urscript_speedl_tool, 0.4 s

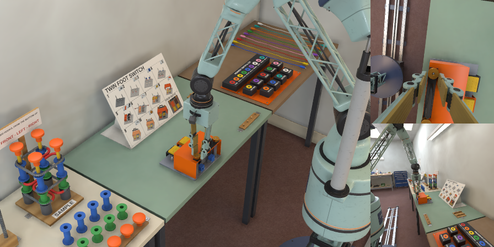R 71 1314 1605, -1 100 -1, -81 0 58, 32. Base. Camera 1443, 1 59 81, 100 -1 0

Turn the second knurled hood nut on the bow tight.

speedl(in_tool([0.069, 0.009, 0.000, 0.00, 0.00, 0.00]), a=5)
rq_move(209)
set_base([0.000, 0.000, 0.000])
